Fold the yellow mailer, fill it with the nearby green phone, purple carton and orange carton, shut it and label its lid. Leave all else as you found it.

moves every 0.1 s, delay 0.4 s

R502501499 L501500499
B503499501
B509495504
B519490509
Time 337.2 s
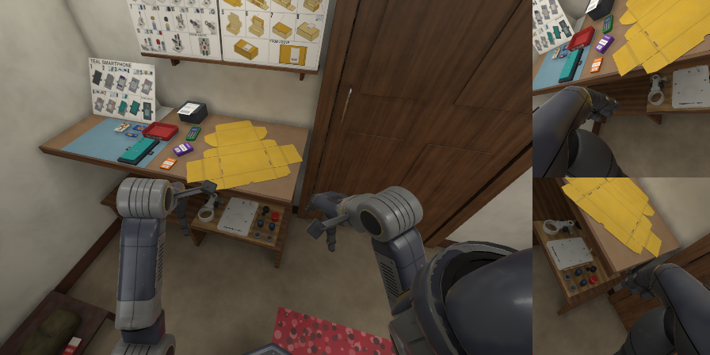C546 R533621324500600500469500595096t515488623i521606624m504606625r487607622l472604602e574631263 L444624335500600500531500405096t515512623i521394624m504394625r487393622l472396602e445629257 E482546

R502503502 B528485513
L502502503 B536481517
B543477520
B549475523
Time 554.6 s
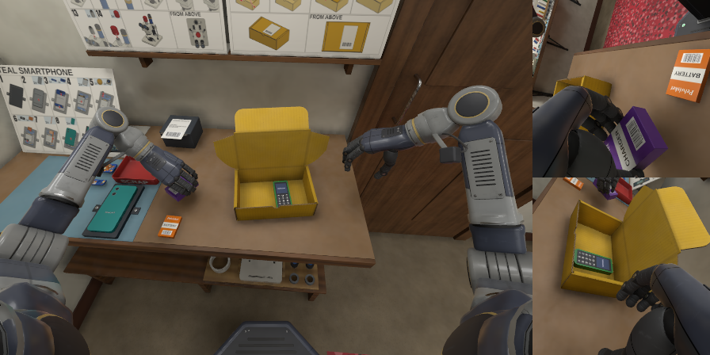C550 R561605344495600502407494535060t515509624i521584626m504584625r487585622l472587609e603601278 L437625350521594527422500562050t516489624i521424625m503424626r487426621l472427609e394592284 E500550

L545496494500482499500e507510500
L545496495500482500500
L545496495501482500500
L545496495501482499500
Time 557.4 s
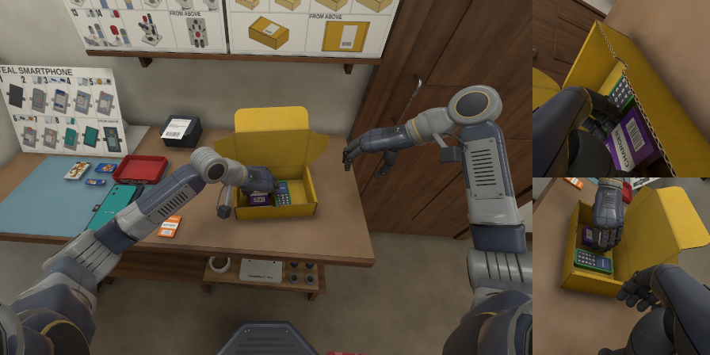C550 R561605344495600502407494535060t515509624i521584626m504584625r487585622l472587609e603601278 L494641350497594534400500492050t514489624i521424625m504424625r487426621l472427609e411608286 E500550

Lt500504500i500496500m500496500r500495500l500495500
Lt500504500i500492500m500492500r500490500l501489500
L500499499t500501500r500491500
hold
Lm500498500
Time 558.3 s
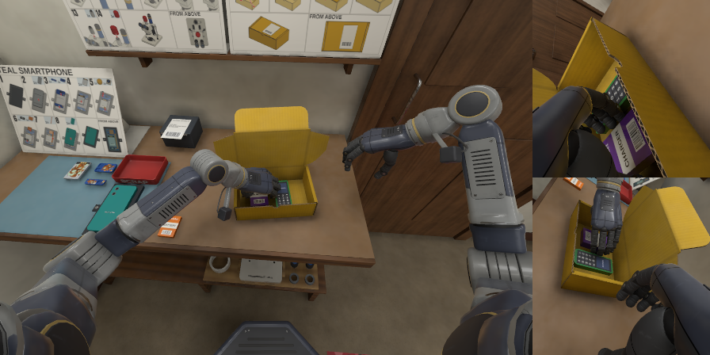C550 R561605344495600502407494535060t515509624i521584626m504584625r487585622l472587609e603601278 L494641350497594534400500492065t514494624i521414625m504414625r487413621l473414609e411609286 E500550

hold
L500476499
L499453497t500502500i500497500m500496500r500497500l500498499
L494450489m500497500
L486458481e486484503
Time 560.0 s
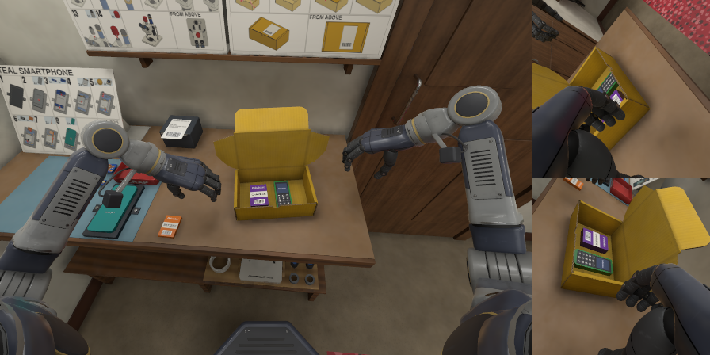C550 R561605344495600502407494535060t515509624i521584626m504584625r487585622l472587609e603601278 L448616330500599517400500505070t515495624i521411625m504410625r487410621l472408608e389600268 E500550

L484515495e496498492
Le498498498
L500501499
hold
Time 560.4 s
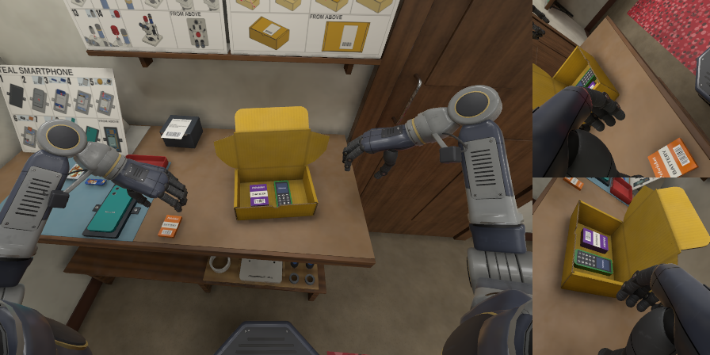C550 R561605344495600502407494535060t515509624i521584626m504584625r487585622l472587609e603601278 L430621325501600508401500511070t515495624i521411625m504410625r487410621l472408608e386599261 E500550

hold
hold
L500518499
L501536499
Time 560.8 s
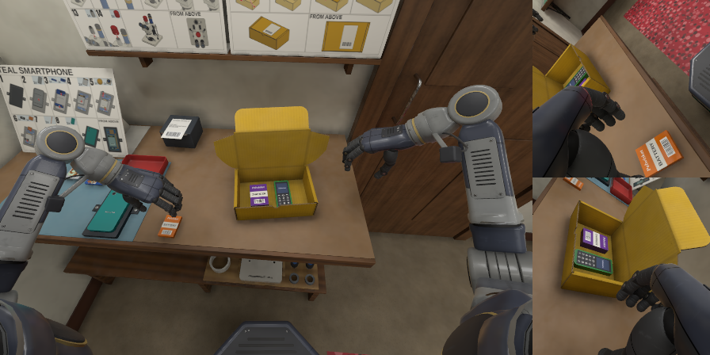C550 R561605344495600502407494535060t515509624i521584626m504584625r487585622l472587609e603601278 L429622325501600507401500511070t515495624i521411625m504410625r487410621l472408608e385599260 E500550

L501539499
L500534499e507511493
L500526499
L500517499
L500508499
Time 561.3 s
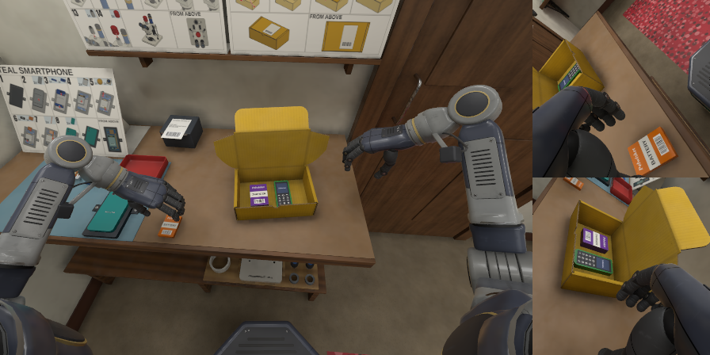C550 R561605344495600502407494535060t515509624i521584626m504584625r487585622l472587609e603601278 L429632325501600507401500511070t515495624i521411625m504410625r487410621l472408608e389605257 E500550

hold
hold
Lt500495500i500505500m500504500r500505500l500504501
Lm500505500r500506500l500505501
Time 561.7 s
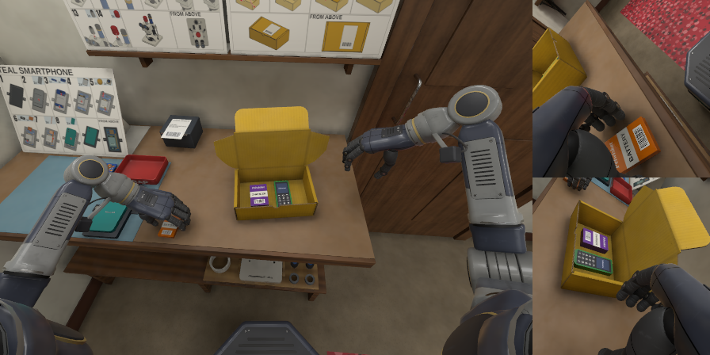C550 R561605344495600502407494535060t515509624i521584626m504584625r487585622l472587609e603601278 L429643325501600507401500511070t515495624i521411625m504410625r487410621l472408608e390607255 E500550

Lt500495500m500505500l500505500
Lt500495500i500506500m500505500r500505500l500504500
Lt500495500m500505500r500505500l500504500
Lt500495500i500506500m500505500r500505500l500505500
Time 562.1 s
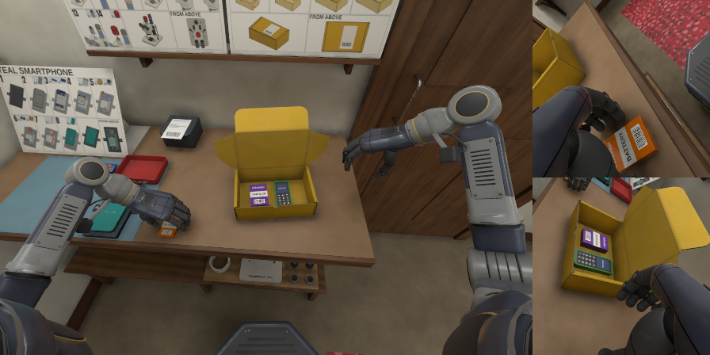C550 R561605344495600502407494535060t515509624i521584626m504584625r487585622l472587609e603601278 L429643325501600507401501511066t515494624i521412625m504413625r487414621l472412609e390607255 E500550

Lt500495500i500506500m500505500r500505500l500505500
Lt500495500m500505500r500505500l500504500
Lt500495500i500505500m500505500r500505500l500505500
Lt500495500i500505500m500505500r500505500l500505500
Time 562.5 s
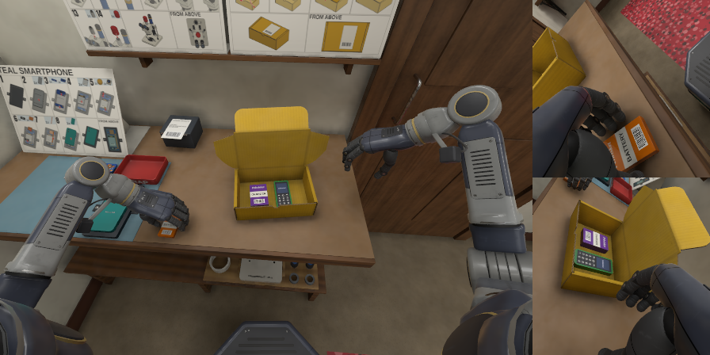C550 R561605344495600502407494535060t515509624i521584626m504584625r487585622l472587609e603601278 L429643325501600507401500511058t515490624i521415625m504419625r487420621l472418609e390607255 E500550

Lt500495500i500505500m500505500r500505500l500505500
Lt500495500i500505500m500505500r500504500l500505500
Lt501500500i500505500m500501500r500504500l500505500
Li500505500r500504500l500505500
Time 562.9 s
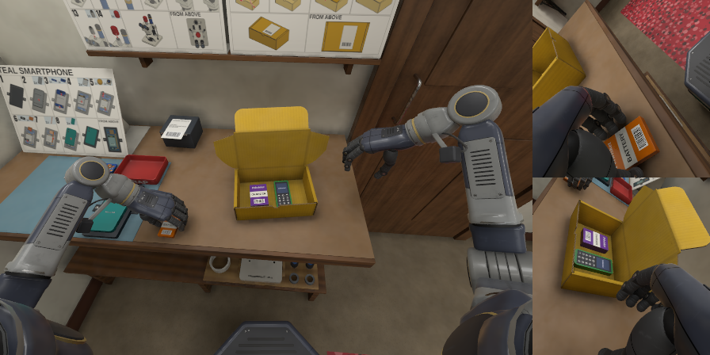C550 R561605344495600502407494535060t515509624i521584626m504584625r487585622l472587609e603601278 L429643325501600507401500511050t515486624i521417625m504426626r487426621l472424609e390607255 E500550

Li500505500r500499500l500505500
Lt500494500i500502500m500503499r500499500l500497500
Lt500487499i500505500m500504499
Lt501481497i500508499m500506498r500502500
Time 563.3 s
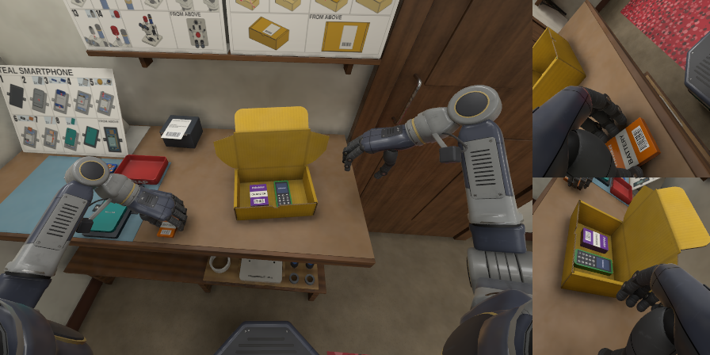C550 R561605344495600502407494535060t515509624i521584626m504584625r487585622l472587609e603601278 L429643325501600507401500511048t515487624i521420625m504427626r487430621l472430609e390607255 E500550

Lt501482497i500509499
Lt500482497i500509499m501511498r501503499l500502500
L500501499m501512497r501504499
Li500506499
